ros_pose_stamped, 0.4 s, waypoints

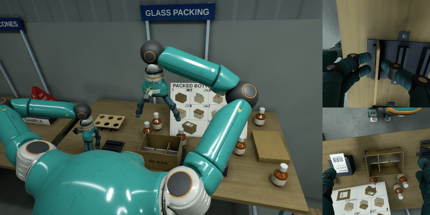R 295 -78 1223, 0 0 -100, 0 100 0, 126, tips 0 -75 146, 12 74 147, -12 74 147. L 322 277 931, -1 -1 -100, 100 7 -1, 15, tips 0 16 145, 12 -16 146, -12 -16 146. Base. Camera -282 -295 1681, 78 27 -57, 29 -96 -6
right_pose: {position: {x: 0.2946, y: -0.0775, z: 1.2231}, orientation: {x: 0.000, y: 1.000, z: 0.000, w: 0.001}}
right_gripper: {position: 0.1261}
right_thumb: {thumb_x: 0.0000, thumb_y: -0.0749, thumb_z: 0.1456}
right_index: {index_x: 0.0115, index_y: 0.0736, index_z: 0.1467}
right_middle: {middle_x: -0.0115, middle_y: 0.0736, middle_z: 0.1467}
left_pose: {position: {x: 0.3217, y: 0.2774, z: 0.9310}, orientation: {x: -0.684, y: -0.730, z: 0.006, w: 0.001}}
left_gripper: {position: 0.0150}
left_thumb: {thumb_x: 0.0000, thumb_y: 0.0163, thumb_z: 0.1448}
left_index: {index_x: 0.0115, index_y: -0.0158, index_z: 0.1463}
left_middle: {middle_x: -0.0115, middle_y: -0.0158, middle_z: 0.1464}
base: {forward: 0.0000, left: 0.0000, turn_left: 0.000}

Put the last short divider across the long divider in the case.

right_pose: {position: {x: 0.2945, y: -0.0776, z: 1.2231}, orientation: {x: 0.000, y: 1.000, z: 0.000, w: 0.001}}
left_pose: {position: {x: 0.3220, y: 0.2773, z: 0.9273}, orientation: {x: -0.684, y: -0.730, z: 0.005, w: 0.000}}
left_gripper: {position: 0.0037}
left_thumb: {thumb_x: 0.0000, thumb_y: 0.0106, thumb_z: 0.1452}
left_index: {index_x: 0.0115, index_y: -0.0092, index_z: 0.1465}
left_middle: {middle_x: -0.0115, middle_y: -0.0085, middle_z: 0.1467}
